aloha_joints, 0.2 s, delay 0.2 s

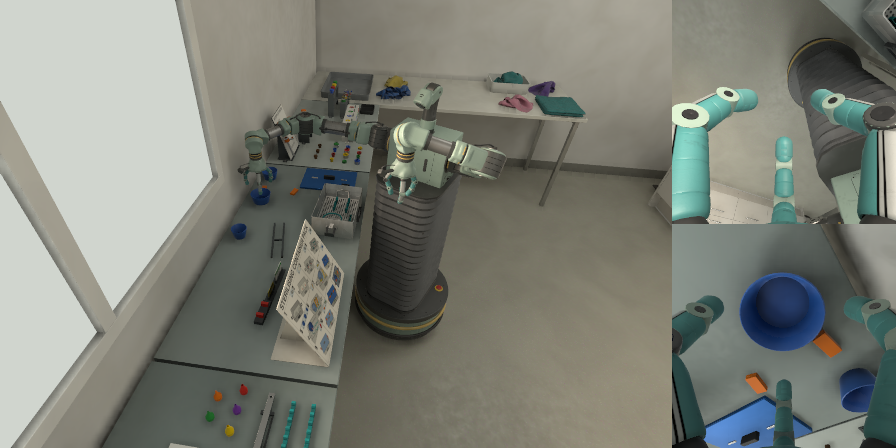R joints 103 75 -108 63 -118 105 -94, 431 -654 96, 0 0 -100, -67 -74 0, 113, tips 0 -65 147, 56 32 146, -56 32 146. L joints 122 25 -89 94 -105 127 -62, 442 92 343, 0 0 -100, 0 -100 0, 54, tips 0 35 146, 30 -17 146, -30 -17 146. Torso joints 325. Base. Camera 1548 558 1143, -65 -44 -63, -57 82 2
[2.126, 0.436, -1.554, 1.646, -1.828, 2.213, -1.087, 0.38, 0.000, 0.035, 0.146, 0.030, -0.017, 0.146, -0.030, -0.017, 0.146, 1.806, 1.308, -1.891, 1.103, -2.052, 1.826, -1.633, 0.80, 0.000, -0.065, 0.147, 0.056, 0.032, 0.146, -0.056, 0.032, 0.146, 0.325, 0.000, 0.000, 0.000]

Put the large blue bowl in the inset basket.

[2.129, 0.438, -1.554, 1.648, -1.827, 2.215, -1.088, 0.38, 0.000, 0.035, 0.146, 0.030, -0.017, 0.146, -0.030, -0.017, 0.146, 1.776, 1.308, -1.885, 1.104, -2.033, 1.795, -1.607, 0.80, 0.000, -0.065, 0.147, 0.056, 0.033, 0.146, -0.056, 0.033, 0.146, 0.325, 0.000, 0.000, 0.000]
